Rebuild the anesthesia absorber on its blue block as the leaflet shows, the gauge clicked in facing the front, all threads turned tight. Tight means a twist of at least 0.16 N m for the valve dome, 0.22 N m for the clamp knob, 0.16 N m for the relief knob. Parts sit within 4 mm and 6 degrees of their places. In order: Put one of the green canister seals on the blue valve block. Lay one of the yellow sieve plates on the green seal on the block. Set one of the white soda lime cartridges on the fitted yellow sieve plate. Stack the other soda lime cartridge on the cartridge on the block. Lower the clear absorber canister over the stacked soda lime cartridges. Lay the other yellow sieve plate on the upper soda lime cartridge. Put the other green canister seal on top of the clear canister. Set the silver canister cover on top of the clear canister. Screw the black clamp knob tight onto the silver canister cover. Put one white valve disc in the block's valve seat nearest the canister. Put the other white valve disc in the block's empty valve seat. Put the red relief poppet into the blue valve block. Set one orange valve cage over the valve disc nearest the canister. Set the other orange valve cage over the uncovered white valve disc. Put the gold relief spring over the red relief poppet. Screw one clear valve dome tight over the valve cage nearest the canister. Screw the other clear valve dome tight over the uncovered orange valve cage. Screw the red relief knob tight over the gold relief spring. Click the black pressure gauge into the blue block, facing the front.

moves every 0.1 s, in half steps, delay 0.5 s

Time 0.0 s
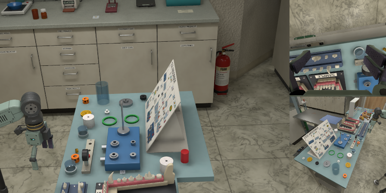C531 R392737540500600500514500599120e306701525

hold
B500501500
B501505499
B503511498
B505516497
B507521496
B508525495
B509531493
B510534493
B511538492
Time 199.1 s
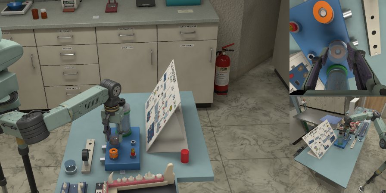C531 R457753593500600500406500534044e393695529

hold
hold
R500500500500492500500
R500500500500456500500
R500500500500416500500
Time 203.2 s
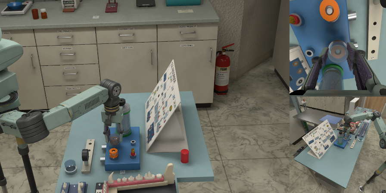C531 R457753593500600500403500525044e393694529

R500500500500500500500
hold
R500500500500494500500
R500500500500456500500
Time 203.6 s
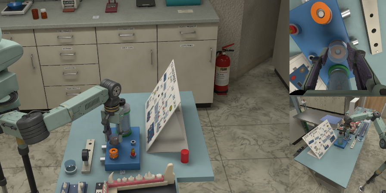C531 R457753593500600500407500536044e393695529

R499500502500414500500e510534493
R500500500500394500500
R500500500500390500500
R500500500500388500500
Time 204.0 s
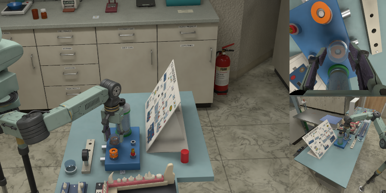C531 R457753593500600500407500536054e393695529

R500502503500390500500
R500502500500390500500
R500500500500388500500
R500500500500390500500e502502501
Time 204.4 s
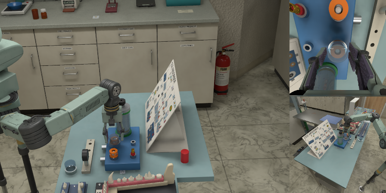C531 R456753593500600500401500487054e394700528

R500500500500388500500
R500500500500390500500
R500500500500396500500e497490500
R500500500500432500500
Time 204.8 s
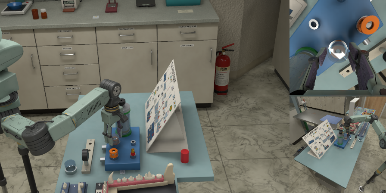C531 R457753593500600500441500419054e396706527

hold
R500502500500496500500
R501500498500500500487
R500500500
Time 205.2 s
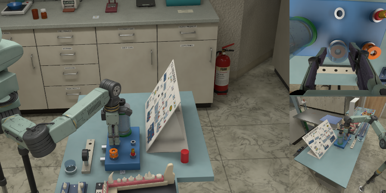C531 R456753593500600500515500401054e397708527

hold
hold
hold
hold
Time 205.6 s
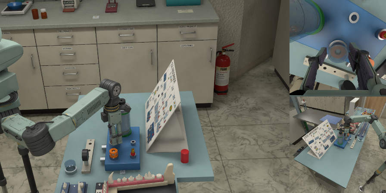C531 R457753593500600500544500410054e397706527

R500500500500508500500
R500500500500544500500
R500500500500584500500
R500500500500606500500
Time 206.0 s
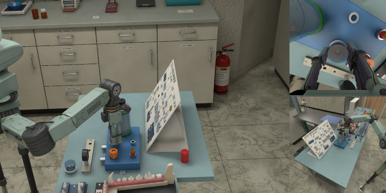C531 R457753593500600500544500410045e397706527

R500500500500612500500
R500500500500610500500
R500500500500612500500
R500500500500612500500e499494502
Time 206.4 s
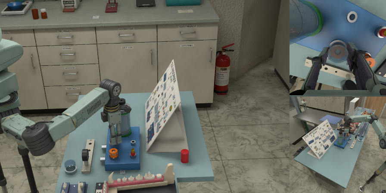C531 R457753593500600500533500406044e396705527

R500500500500612500500
R500500500500610500500e500502500
R499500502500614500500e500502500
R500500500500610500500
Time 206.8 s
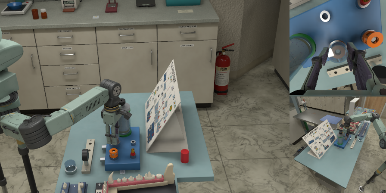C531 R457753593500600500458500409044e394698528

R499500502500604500500
R500500500500568500500
R500500500500528500500
hold
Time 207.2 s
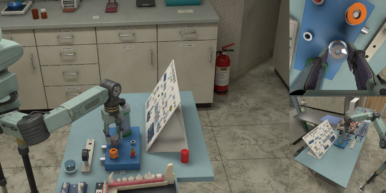C531 R457753593500600500405500468044e393696529

hold
R499500502500500500510
hold
R500500500
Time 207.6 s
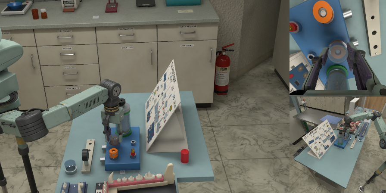C531 R457753593500600500406500534044e392692530

Re504508498
R500500500500492500500
R500500500500456500500
R500500500500414500500
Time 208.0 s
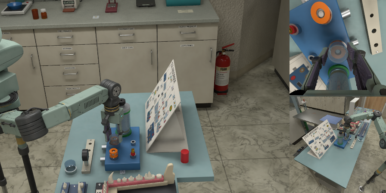C531 R457753593500600500407500536046e392692530

R502500501500394500500
R500500500500392500500
R500500500500390500500
R500502500500390500500e511534496
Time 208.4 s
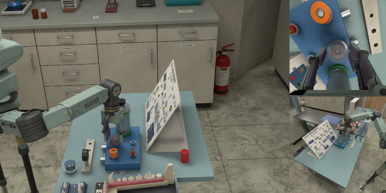C531 R456753593500600500406500534054e392693529

R500500500500390500500
R500500500500390500500
R500500500500390500500
R500500500500390500500e506510502
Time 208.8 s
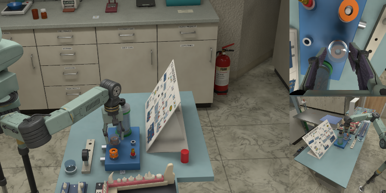C531 R457753593500600500406500467054e394699528

R500500500500388500500e500500500
R500500500500396500500
R500500500500434500500
R500502500500476500500
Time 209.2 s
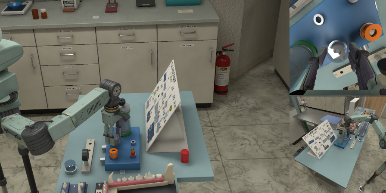C531 R457753593500600500458500409054e396705527

R500500500
R500500500500500500487
hold
hold
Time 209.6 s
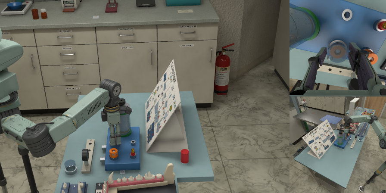C531 R456753593500600500534500406054e397707527

hold
R500500500500508500500
R500500500500544500500
R500500500500584500500
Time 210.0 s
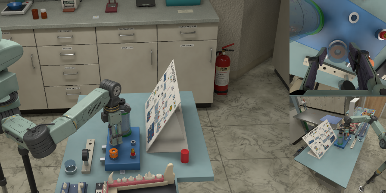C531 R457753593500600500544500410053e397708527

R500500500500606500500
R500500500500610500500
R500500500500612500500
R500500500500612500500
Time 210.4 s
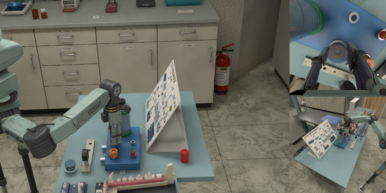C531 R457753593500600500543500410044e397708527

R500500500500612500500
R499500502500612500500e494478505
R499500502500610500500e502502501
R499500502500612500500
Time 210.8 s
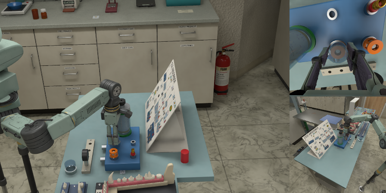C531 R457754593500600500476500403044e395702527

R499500502500612500500e495478506
R499500502500604500500
R499500502500568500500
R499500502500524500500
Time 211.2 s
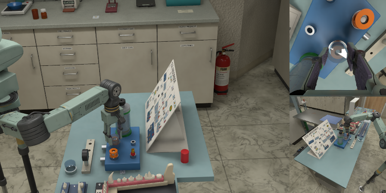C531 R457754593500600500414500448044e393696529

R499500502500504500500
hold
R500500503500500500510
hold
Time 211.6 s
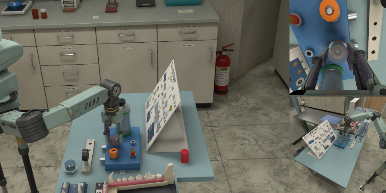C531 R457754593500600500403500525044e392692529

R499500502500498500500
hold
R501500498500492500500
R501500498500456500500
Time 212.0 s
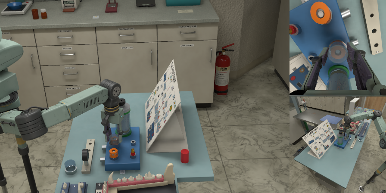C531 R457754593500600500407500536044e392691530

R500500500500414500500e510534490
R500500500500394500500
R502500501500390500500
R500500500500388500500
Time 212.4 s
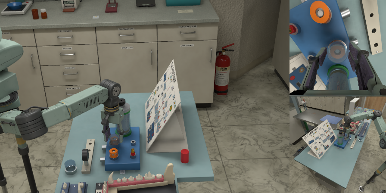C531 R456754593500600500407500536054e392691530

R499500502500388500500
R500502500500390500500e512536497
R500500500500390500500
R500500500500390500500
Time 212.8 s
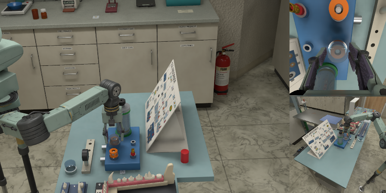C531 R456754593500600500401500487054e393696528

R500500500500386500500
R500500500500390500500e502502501
R500500500500396500500
R500500500500432500500e500498500
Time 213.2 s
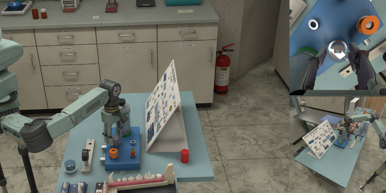C531 R457754593500600500441500420054e396703527

hold
hold
R500500500500500500487
hold
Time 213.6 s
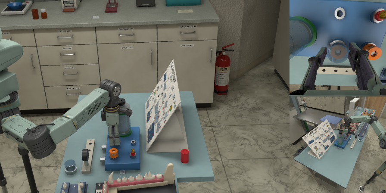C531 R457754593500600500516500401054e397708527

hold
hold
hold
hold
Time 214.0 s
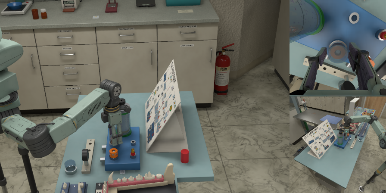C531 R457754593500600500544500410054e397707527

R500500500500508500500
R500500500500546500500
R500500500500584500500
R500500500500606500500
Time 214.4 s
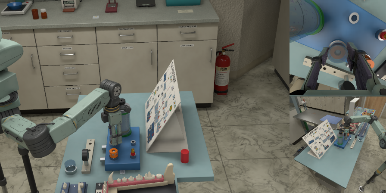C531 R457754593500600500545500410045e397707527

R500500500500612500500
R499500502500610500500
R499500502500610500500
R499500502499612502500
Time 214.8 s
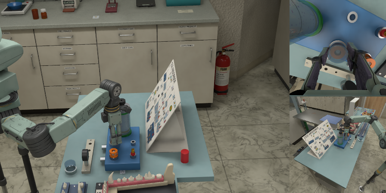C531 R457754593500600500533500406044e397706527

R499500502499610502500e500496503
R499500502500610500500e502502501
R499500502500612500500
R499500502500612500500e495480506
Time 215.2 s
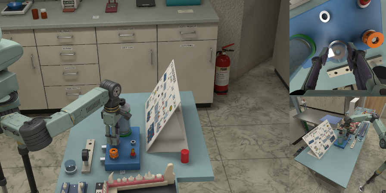C531 R457754593500600500458500409044e394700528

R499500502500606500500e503504500
R500500503500566500500
R500500503500524500500
hold
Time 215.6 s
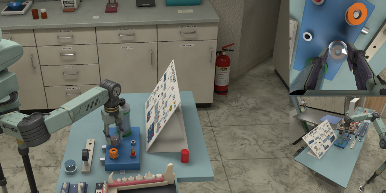C531 R457754593500600500406500467044e393696528

hold
R500500500500500500500
hold
hold
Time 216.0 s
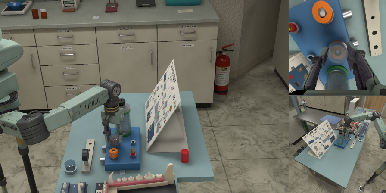C531 R457754593500600500406500534044e393695529

hold
R500500500500500500510
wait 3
R500500500500496500500
R502500501500462500500
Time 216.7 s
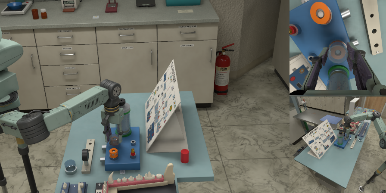C531 R457754593500600499407500536044e393695529

R500500503502422501500
R500500503502396501500
R500500500500390500500
R500500500500390500500
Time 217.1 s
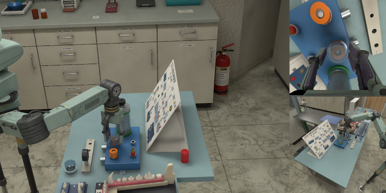C531 R457754593500600499407500536055e393695529

R500500500500390500500e511536496
R500500500500388500500
R500502500500390500500
R499500502500390500500
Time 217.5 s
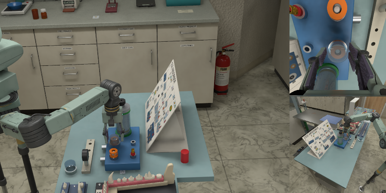C531 R457754593500600500401500490054e394699528

R500500500500388500500e500500500
R500500500500388500500
R500500500500394500500
R500500500500426500500
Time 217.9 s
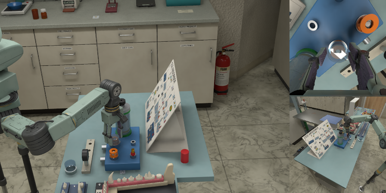C531 R457754593500600500437500422054e396705527

R500500500500466500500
hold
R500500500500500500487
hold
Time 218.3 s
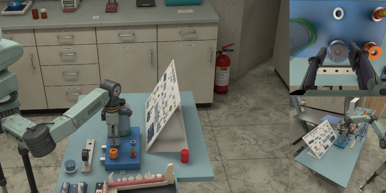C531 R457754593500600500512500401054e397707527

hold
hold
R499500502500504500500
R500500500500536500500
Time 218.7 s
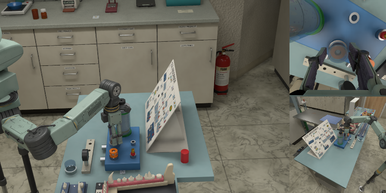C531 R457754593500600500544500410055e398710527

R500500500500578500500
R500500500500604500500
R499500502500610500500
R499500502500612500500
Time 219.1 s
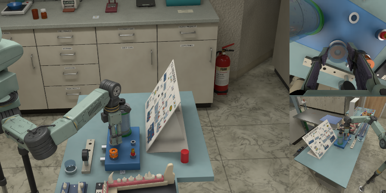C531 R457754593500600500544500410045e398709527

R499500502500610500500
R499500502500610500500
R499500502500610500500
R499500502500612500500e491472506
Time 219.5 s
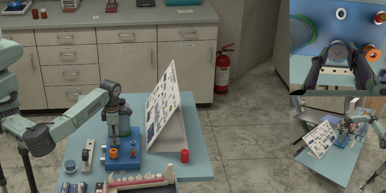C531 R457754593500600500501500400044e397706527

R499500502500610500500e500500500
R500500503500610500500e501502498
R500500503500608500500
R500500503500576500500
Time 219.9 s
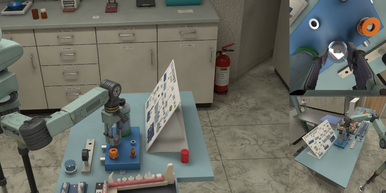C531 R457754593500600500429500430044e394699528

R500500503500534500500
hold
hold
R500500503501498498510
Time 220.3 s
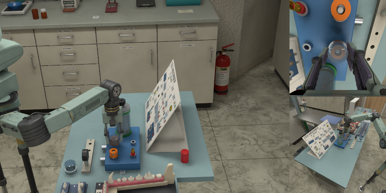C531 R457754593500600500400500502044e394696529

hold
hold
R500500500500500500500
R501500498500498500500
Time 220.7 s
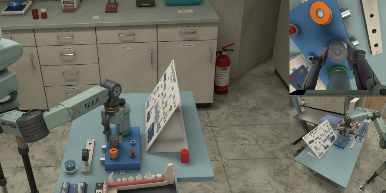C531 R457754593500600500407500536044e393693529

R500500500500464500500
R500500500500422500500
R500500500500396500500e512536494
R500500500500388500500
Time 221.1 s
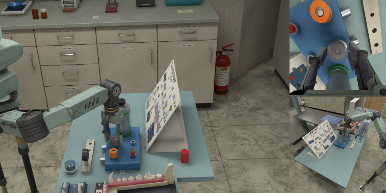C531 R457754594500600500406500535055e393693529

R500500500500388500500
R500500500500388500500
R500500500500390500500
R500500500500390500500e511532498
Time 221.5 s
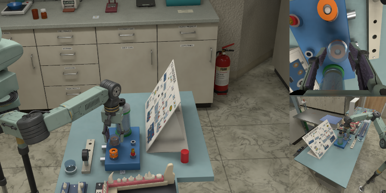C531 R457754594500600500401500511055e393695529

R500502500500390500500
R500502500500388500500e506518499
R500500500500390500500e499492502
R500500500500392500500
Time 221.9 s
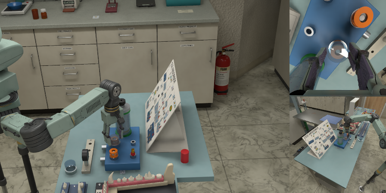C531 R457754593500600500423500436055e395703527

R500500500500424500500
R500500500500468500500
hold
R500500500500500500485
